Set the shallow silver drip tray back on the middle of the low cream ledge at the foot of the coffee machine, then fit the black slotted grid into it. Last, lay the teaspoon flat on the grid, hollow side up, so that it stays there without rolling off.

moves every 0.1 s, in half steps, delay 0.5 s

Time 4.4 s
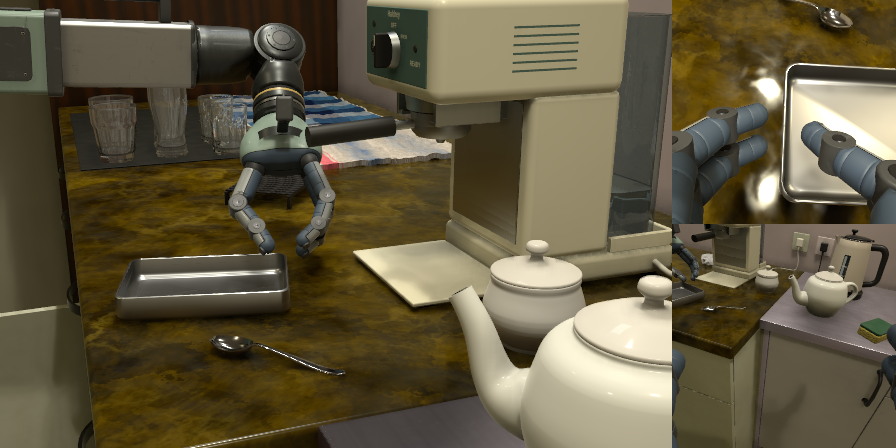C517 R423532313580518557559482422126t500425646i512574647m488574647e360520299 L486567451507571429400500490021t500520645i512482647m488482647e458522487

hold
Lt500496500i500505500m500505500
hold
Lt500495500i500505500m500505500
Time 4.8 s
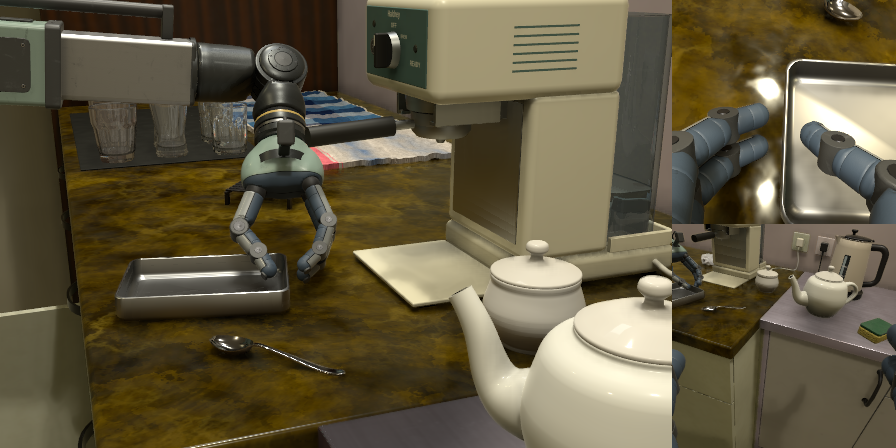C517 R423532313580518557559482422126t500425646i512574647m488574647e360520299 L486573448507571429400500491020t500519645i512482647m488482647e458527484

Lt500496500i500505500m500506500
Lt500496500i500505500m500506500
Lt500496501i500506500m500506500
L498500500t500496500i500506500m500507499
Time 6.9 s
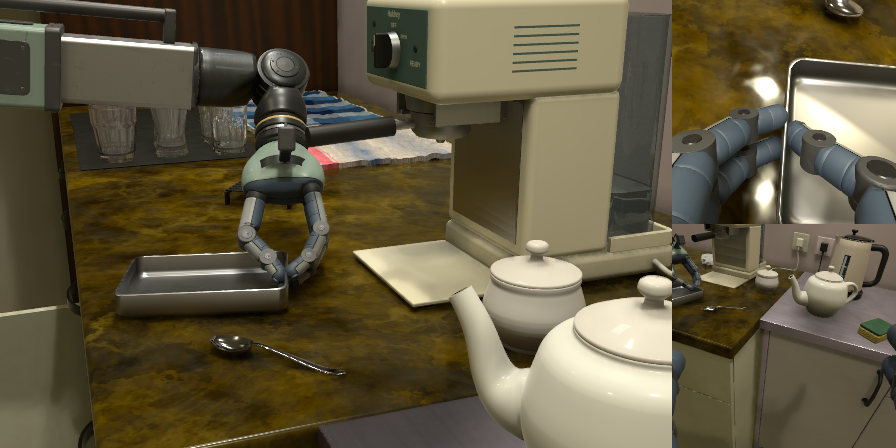C517 R423532313580518557559482422126t500425646i512574647m488574647e360520299 L486573448505571429400498491000t500508645i512494646m488493646e459528484

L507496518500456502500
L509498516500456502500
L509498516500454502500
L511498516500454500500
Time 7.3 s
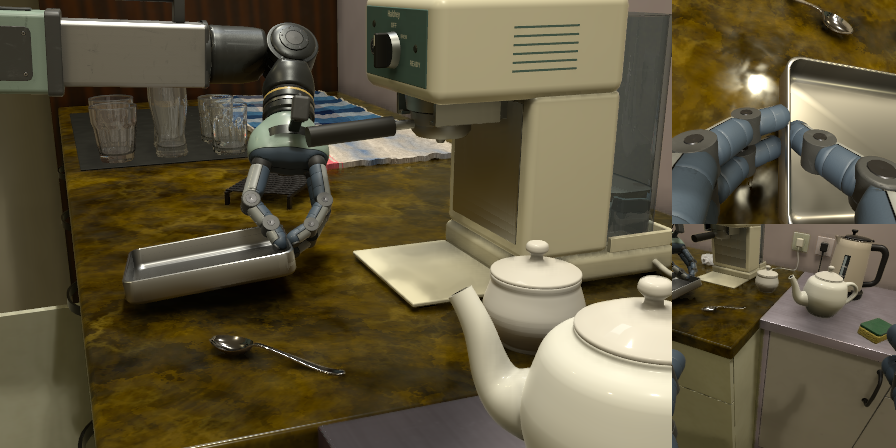C517 R423532313580518557559482422126t500425646i512574647m488574647e360520299 L487566453503570429402488484000t500509645i512496646m488492646e461522488

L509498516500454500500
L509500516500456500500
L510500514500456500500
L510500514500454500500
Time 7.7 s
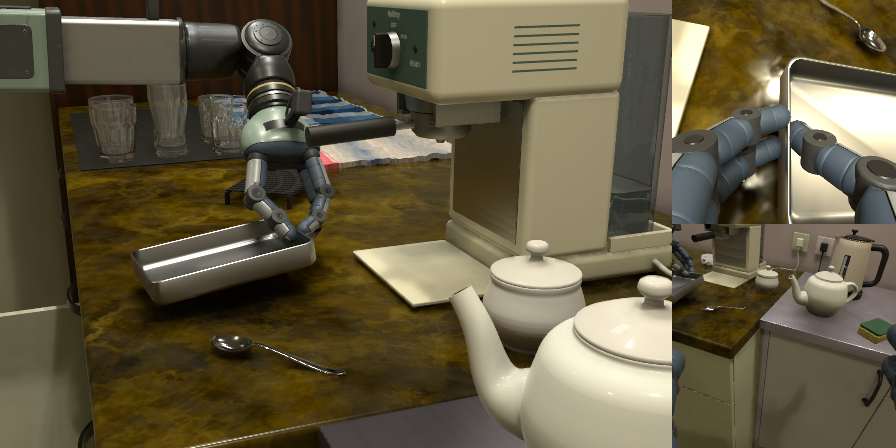C517 R423532313580518557559482422126t500425646i512574647m488574647e360520299 L489566456520570432410486460000t500508645i512496646m488493646e454521490

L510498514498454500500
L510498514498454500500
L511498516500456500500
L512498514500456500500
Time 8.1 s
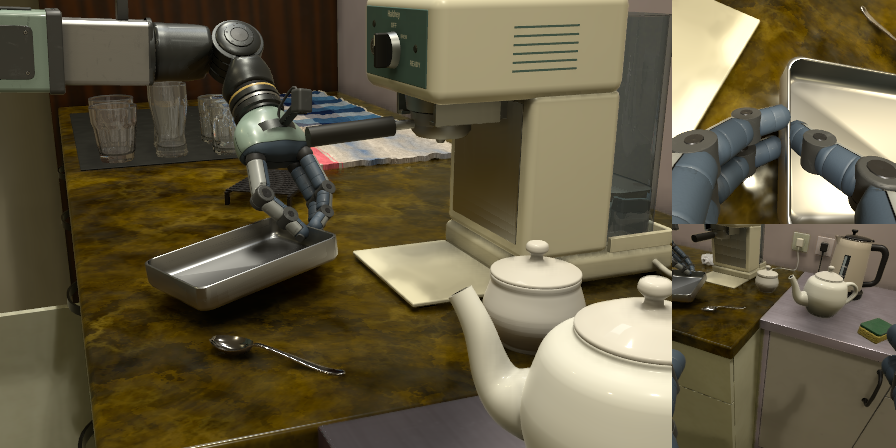C517 R423532313580518557559482422126t500425646i512574647m488574647e360520299 L491566459537570439423486437000t500508645i512496646m488493646e446521488

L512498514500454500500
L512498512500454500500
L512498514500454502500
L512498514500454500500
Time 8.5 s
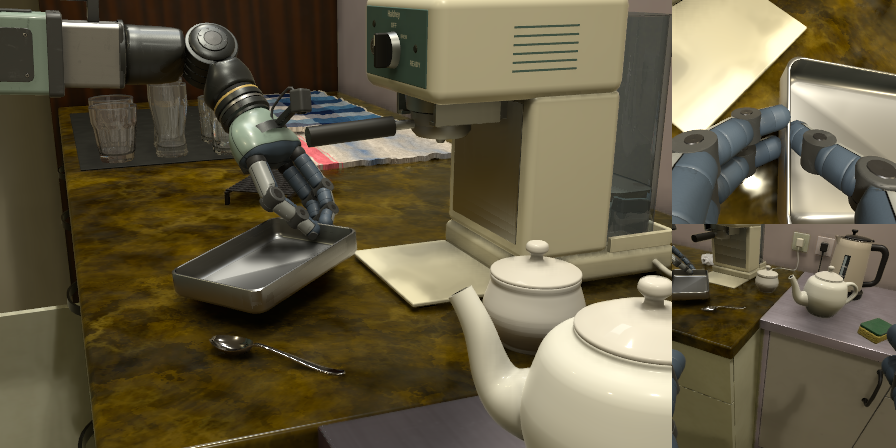C517 R423532313580518557559482422126t500425646i512574647m488574647e360520299 L493566462552570451443486419000t500508645i512496646m488493646e438521484

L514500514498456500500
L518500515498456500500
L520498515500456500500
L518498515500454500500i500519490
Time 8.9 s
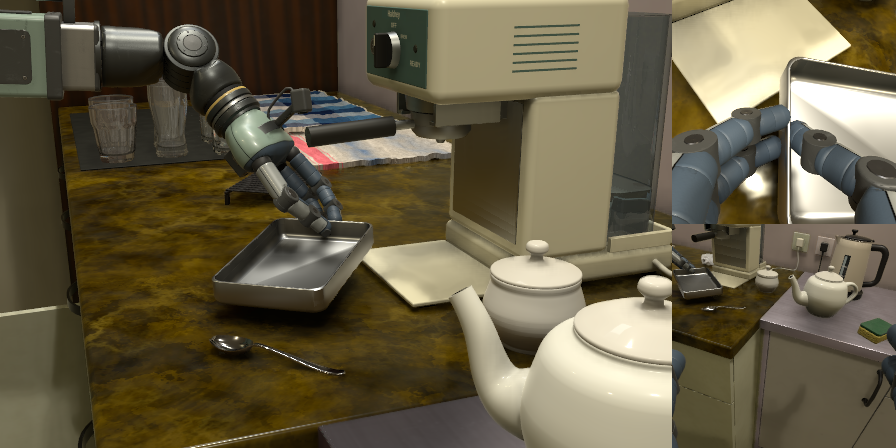C517 R423532313580518557559482422126t500425646i512574647m488574647e360520299 L496566465563570467467486407000t500508645i512496646m488493646e433521479

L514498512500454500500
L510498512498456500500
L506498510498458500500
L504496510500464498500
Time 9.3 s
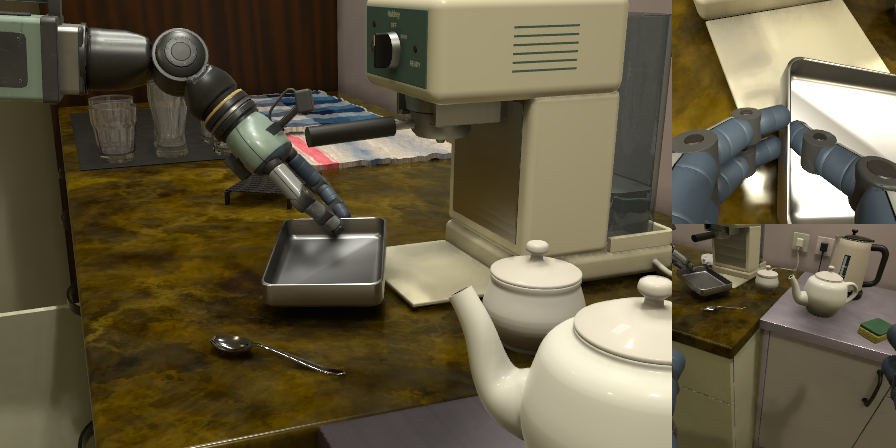C517 R423532313580518557559482422126t500425646i512574647m488574647e360520299 L498567468569570484492486401000t500508645i512496646m488493646e432521473

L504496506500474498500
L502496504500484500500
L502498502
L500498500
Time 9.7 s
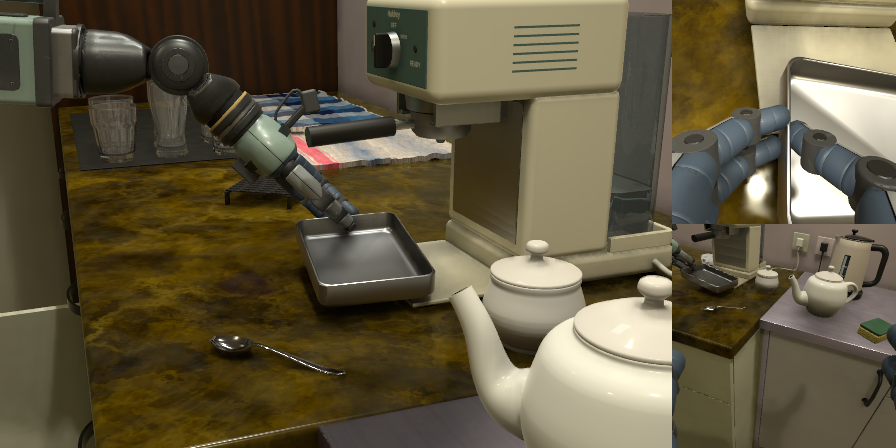C517 R423532313580518557559482422126t500425646i512574647m488574647e360520299 L501567471571570503518486403000t500508645i512496646m488493646e433522466

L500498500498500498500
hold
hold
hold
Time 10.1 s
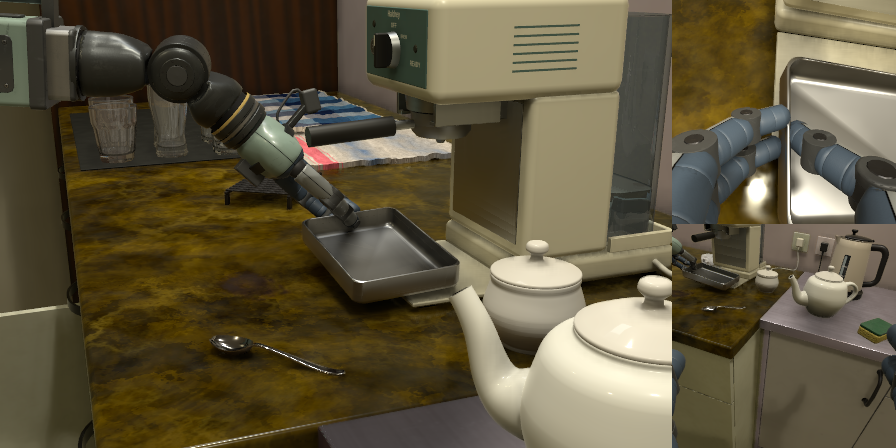C517 R423532313580518557559482422126t500425646i512574647m488574647e360520299 L501566472570570514532487406000t500508645i512496646m488493646e434522462

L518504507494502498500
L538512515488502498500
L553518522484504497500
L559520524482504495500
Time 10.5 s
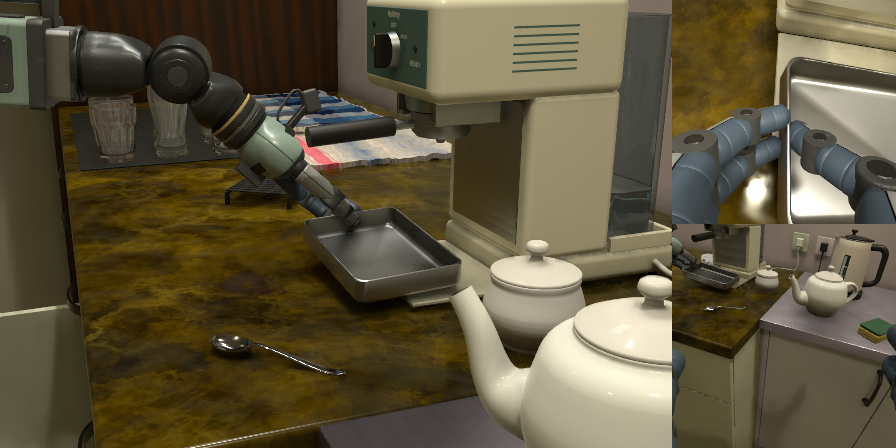C517 R423532313580518557559482422126t500425646i512574647m488574647e360520299 L502567472570570514532486406000t500508645i512496646m488493646e434522462

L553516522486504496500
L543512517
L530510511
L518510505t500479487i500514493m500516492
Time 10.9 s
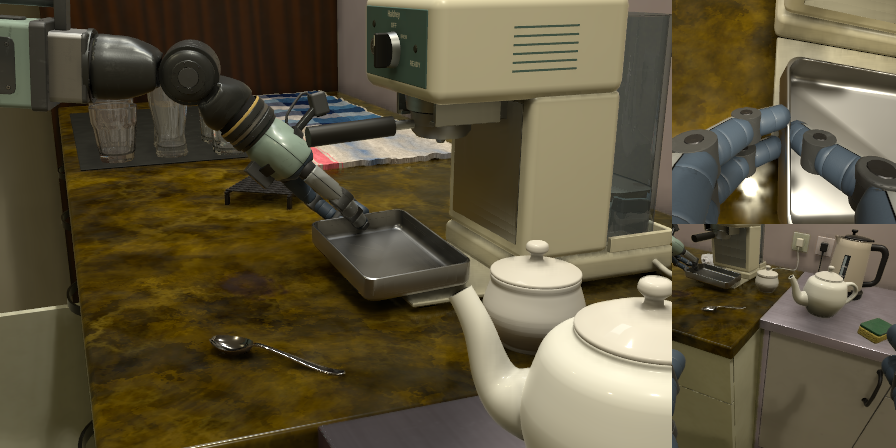C517 R423532313580518557559482422126t500425646i512574647m488574647e360520299 L505568474571570511531482407000t500508645i512496646m488493646e436523464

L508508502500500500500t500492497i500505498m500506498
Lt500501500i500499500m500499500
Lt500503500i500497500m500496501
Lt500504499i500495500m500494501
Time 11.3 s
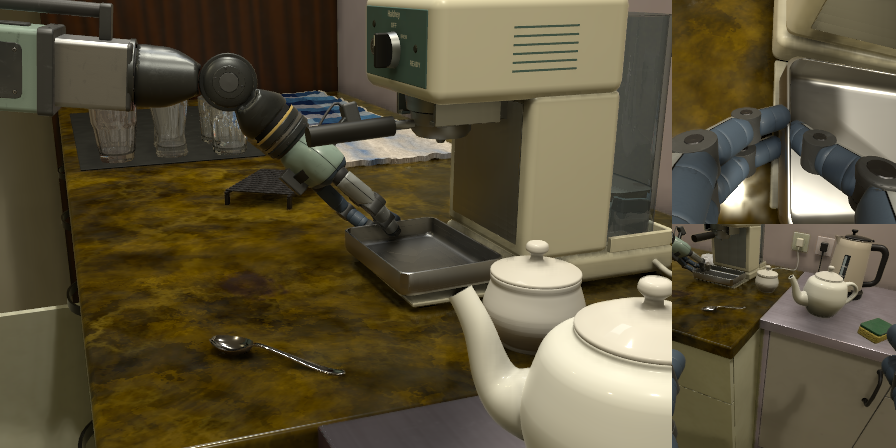C517 R423532313580518557559482422126t500425646i512574647m488574647e360520299 L514571477572569504529475408000t500508645i512496646m488493646e445526470

Lt500508499i500488500m500488501
Lt500508499i500490500m500486501
L498502500t500504500i500493501m500485502
Lt500500501m500493501
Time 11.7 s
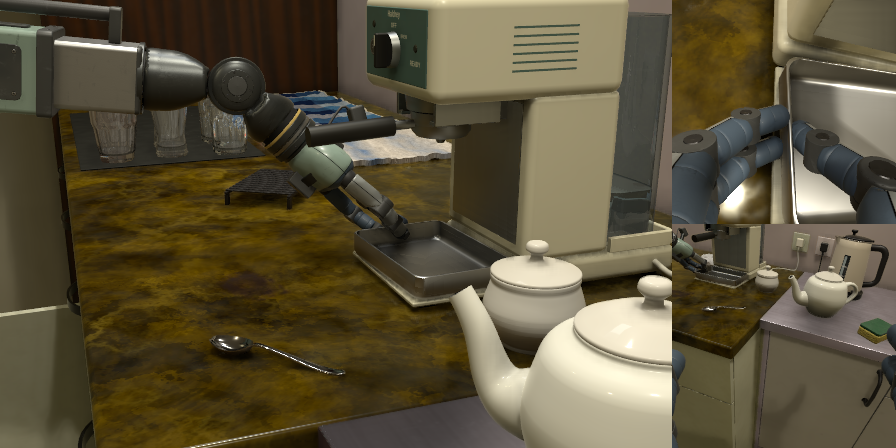C517 R422532313580518557559482422126t500425646i512574647m488574647e360520299 L516572478572569504529475408000t500511646i512495646m488493646e447527471

Lt500498500m500501500
Lm500503500
hold
Lm500502500
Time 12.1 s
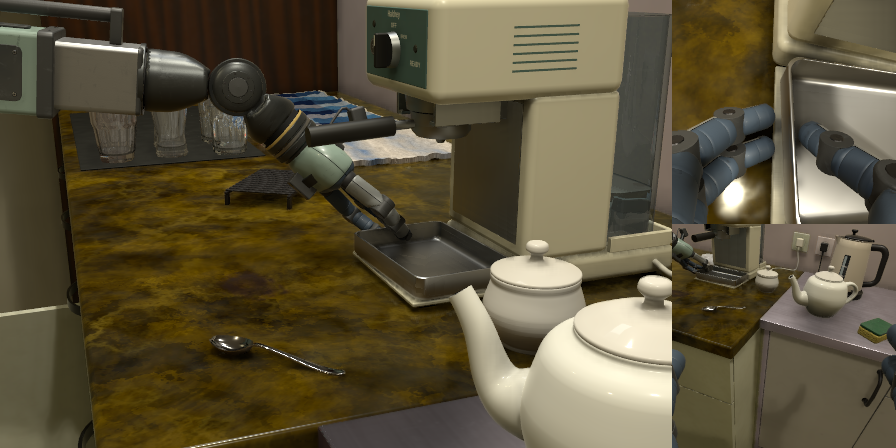C517 R423532313580518557559482422126t500425646i512574647m488574647e360520299 L516572478572569504529475408018t500519645i512485646m488484646e447527471

hold
hold
L490478500
L478460497
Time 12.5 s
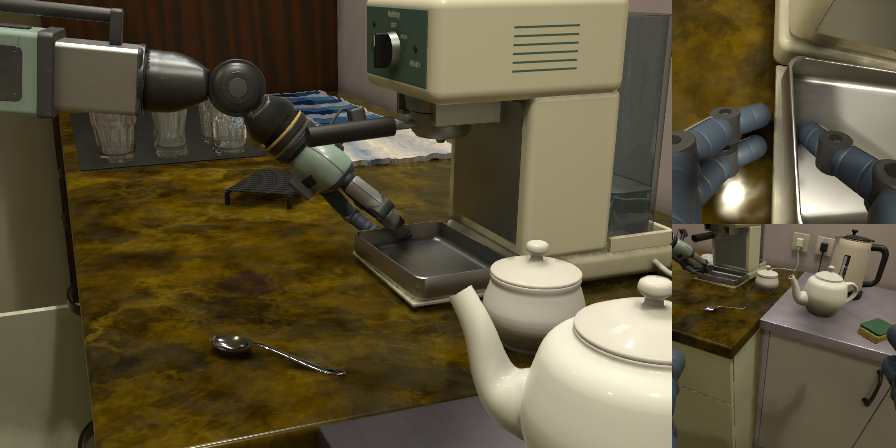C517 R423532313580518557559482422126t500425646i512574647m488574647e360520299 L516573478572569504529475408018t500518645i512483647m488482646e447527471

L450448496
L426450500500498500500t500506500i500494499m500494500
L417460519502490502500t500518500i500482499m500482500
L427470542504480504500t500529500i500471500m500471500
L444480566508468508500t500535500i500464500m500464500
L457484581510462510500t500535500i500469500m500464500
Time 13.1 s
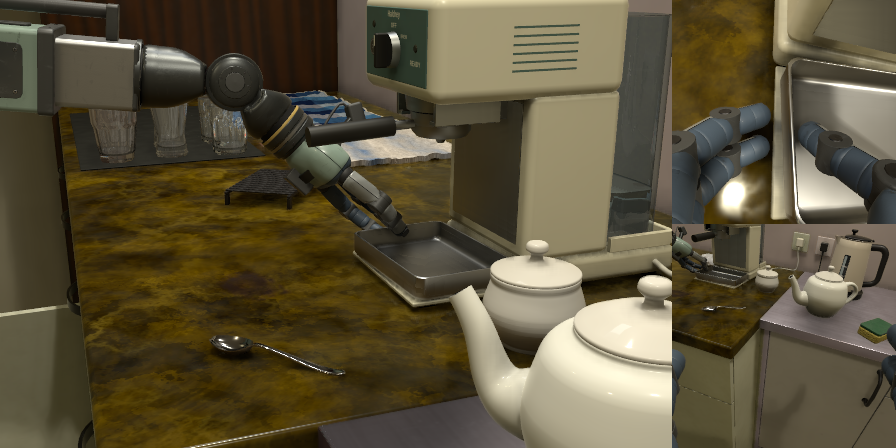C517 R423532313580518557559482422126t500425646i512574647m488574647e360520299 L514570478572569504529475408018t500518645i512483647m488483646e446525471

L463486587510458510500t500522500i500478500
L461488589512456508500t500512499i500486499
L457488587512454508500t500505499
L455488587512454508500
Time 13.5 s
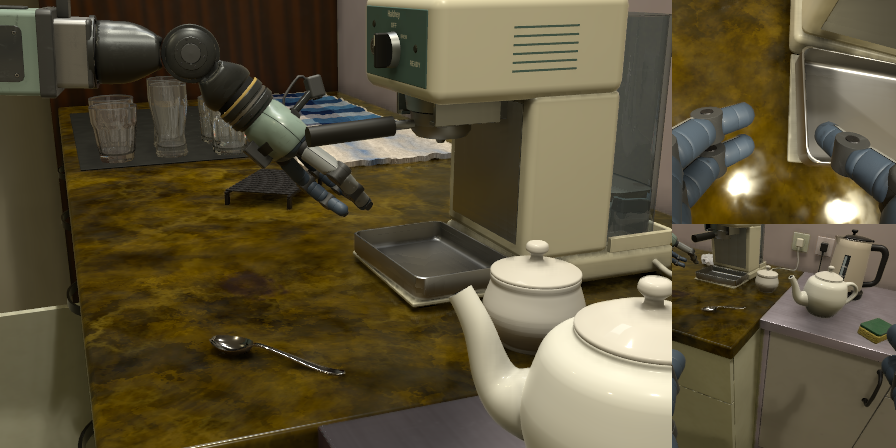C517 R422532313580518557559482422126t500425646i512574647m488574647e360520299 L502563480571570508534476409049t500534646i512468647m488468647e434519470

L459488589512456510500t500501500i500499500
L465488591512456510500
L469488591512456510500
L471488591512456508500
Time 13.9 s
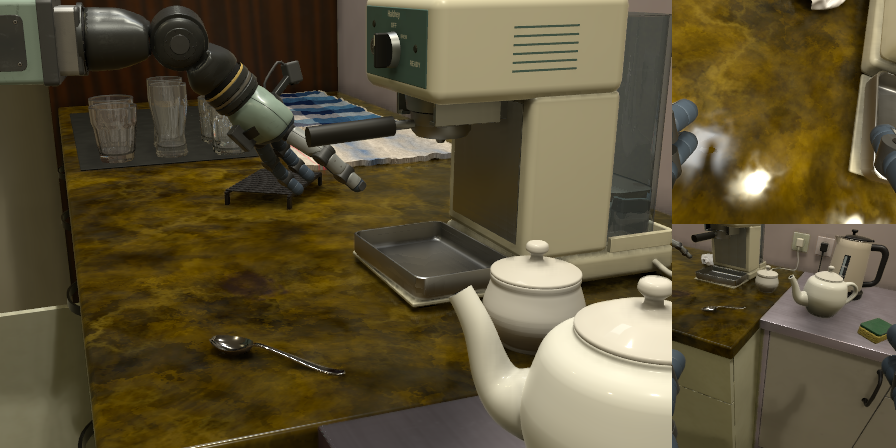C517 R423532313580518557559482422126t500425646i512574647m488574647e360520299 L495561495563573528555483418116t500567646i512435647m488433647e432516472

L473488591512456508500
L473488591512456508500
L473488591512456510500
L473492591510456510500
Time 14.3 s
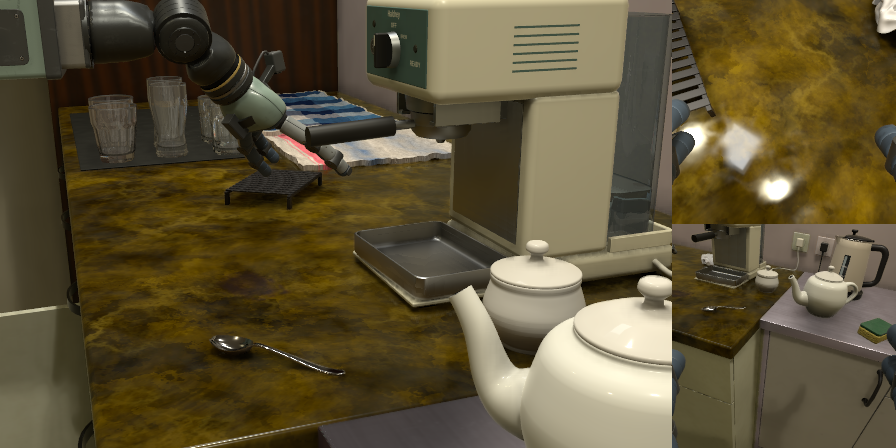C517 R423532313580518557559482422126t500425646i512574647m488574647e360520299 L487559511549573547575492434120t500569646i512432647m488432647e433514476

L475506589510458508500
L477522583510464508500
L486538564508476506500
L493544540
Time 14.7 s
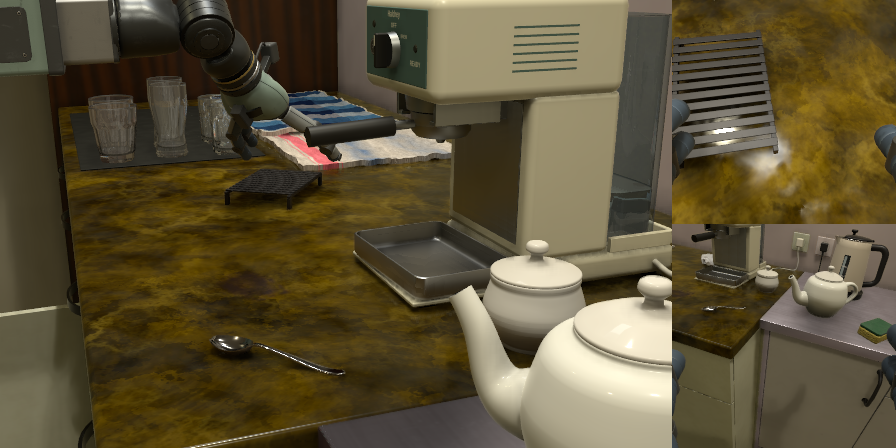C517 R423532313580518557559482422126t500425646i512574647m488574647e360520299 L482557527531572562590499456120t500569646i512432647m488432647e439514481

L497534518
hold
hold
hold
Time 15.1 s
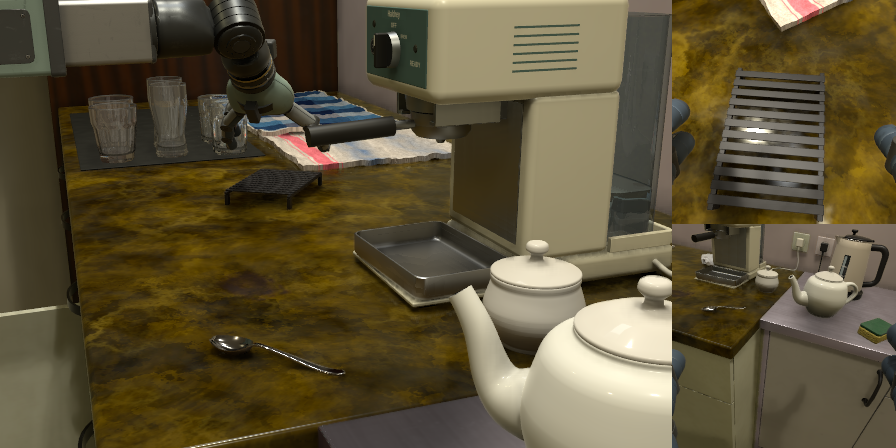C517 R423532313580518557559482422126t500425646i512574647m488574647e360520299 L477558542511569571598506479120t500569646i512432647m488432647e447515490

hold
L500516498
L500532498
L500546498
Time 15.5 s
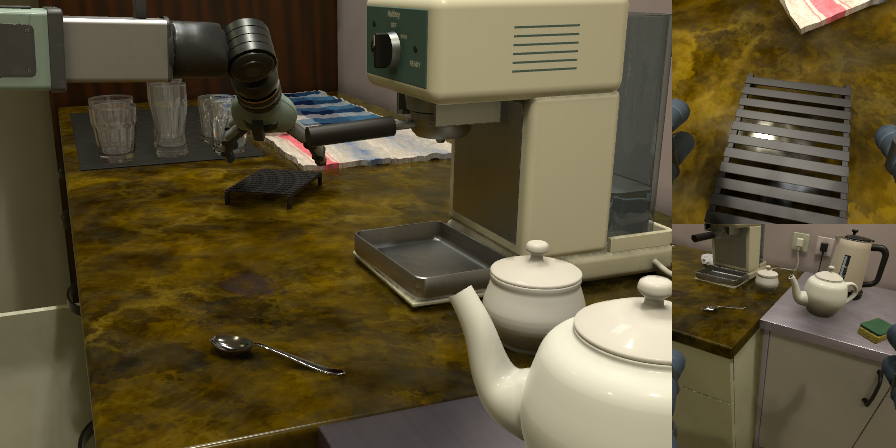C517 R423532313580518557559482422126t500425646i512574647m488574647e360520299 L476564548506568573598508484120t500569646i512432647m488432647e449521494

L500544500
L500530500
L500514500
hold
Lt500494500i500506500m500506500
